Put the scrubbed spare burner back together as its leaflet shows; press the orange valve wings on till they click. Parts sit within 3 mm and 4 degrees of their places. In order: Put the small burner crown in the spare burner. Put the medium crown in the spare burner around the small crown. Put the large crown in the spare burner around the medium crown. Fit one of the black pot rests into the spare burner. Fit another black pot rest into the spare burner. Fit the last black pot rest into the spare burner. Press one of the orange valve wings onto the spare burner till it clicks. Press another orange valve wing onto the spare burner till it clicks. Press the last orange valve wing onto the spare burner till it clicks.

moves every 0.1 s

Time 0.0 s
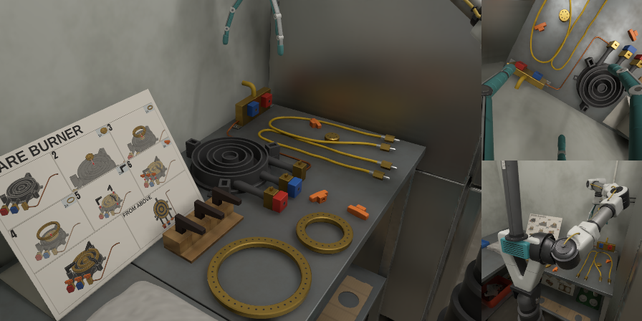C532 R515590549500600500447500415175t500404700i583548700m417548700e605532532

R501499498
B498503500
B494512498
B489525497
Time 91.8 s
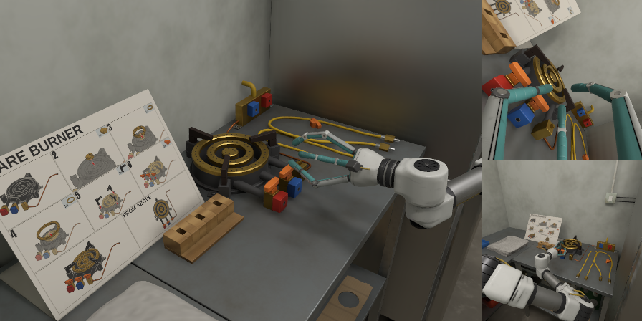C532 R535633475420513559546451574038t500475699i522513700m478513699e674630470

R499483500e498494503
R500492499e500497502
Re501498501
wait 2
B500500501
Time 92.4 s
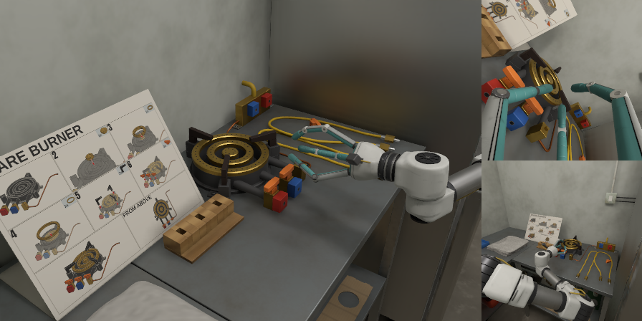C532 R534631476420513559546451574038t500475699i522513700m478513699e673629470

B502499508
B506498520
B510496534
B513495547
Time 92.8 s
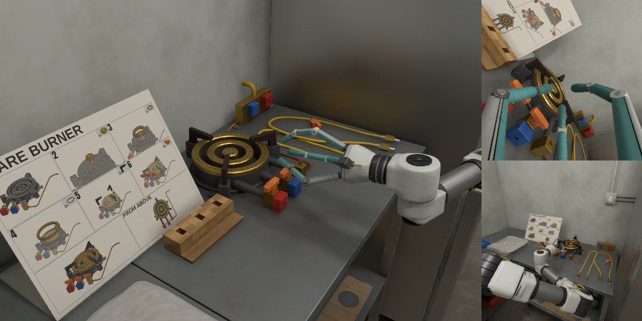C532 R525631470417513554542451576038t500475699i522513700m478513699e664629473

B516493559
B518493566
B520493571
B520493572
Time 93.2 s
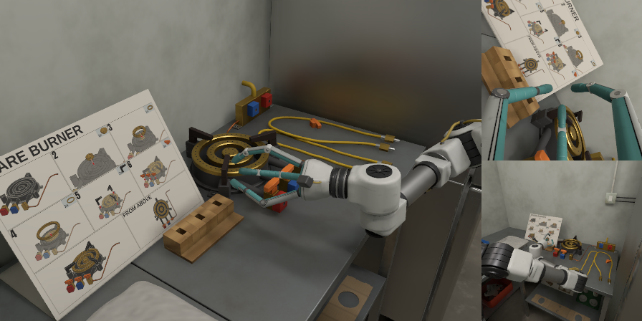C532 R496631447408513537526451583038t500475699i522513700m478513699e632629477

B520492571
B518493566
B516494558
B513495548
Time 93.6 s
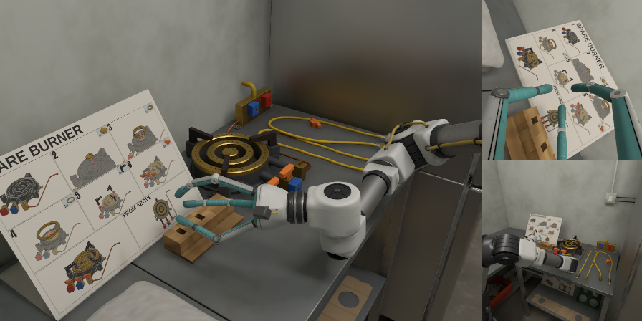C532 R471631418403513518509451587038t500475699i522513700m478513699e599629474

B510496536
B506498521
B502499508
hold
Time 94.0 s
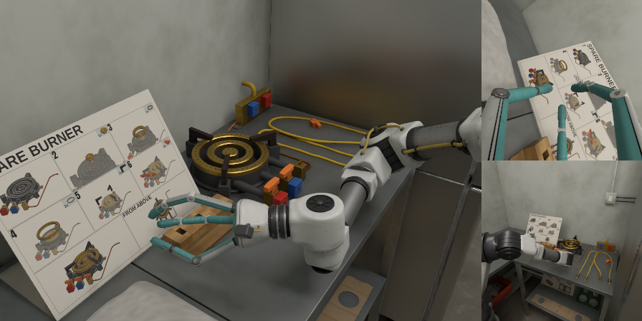C532 R464631406401513511503451587038t500475699i522513700m478513699e587629471

hold
hold
hold
hold
hold
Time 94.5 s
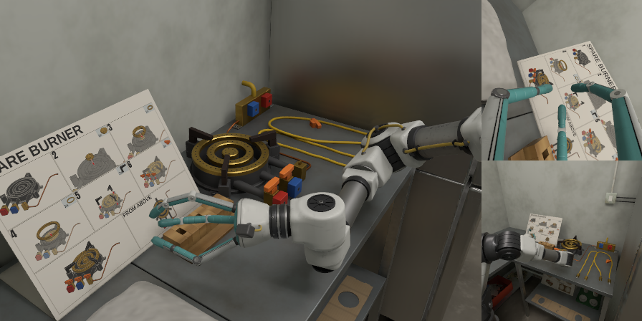C532 R464631407401513511503451587038t500475699i522513700m478513699e587629472

hold
Re497491505
Re492480509
Re488472511
Re486468511
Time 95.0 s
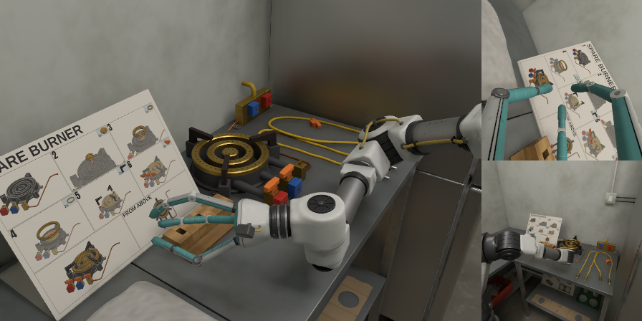C532 R464631406401513511503451587038t500475699i522513700m478513699e585624474

Re486468510
Re487469509
Re487470507
Re488471506
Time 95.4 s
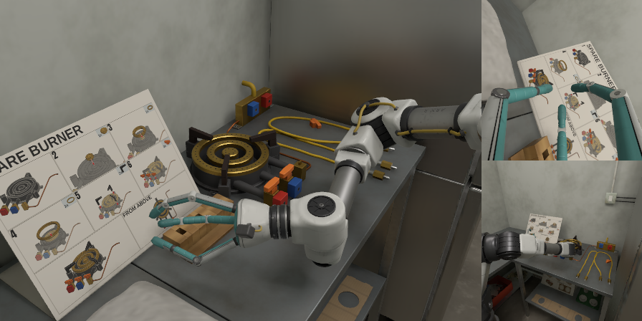C532 R464631406401513511503451587038t500475699i522513700m478513699e580614476

Re488471505
Re489472504
Re489473503
Re489473502
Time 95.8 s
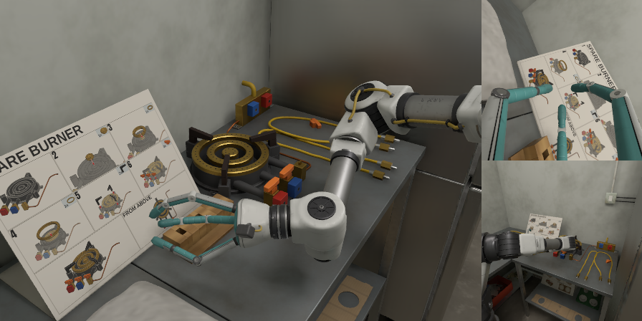C532 R464631406401513511503451587038t500475699i522513700m478513699e575605477

Re491476502
hold
hold
hold
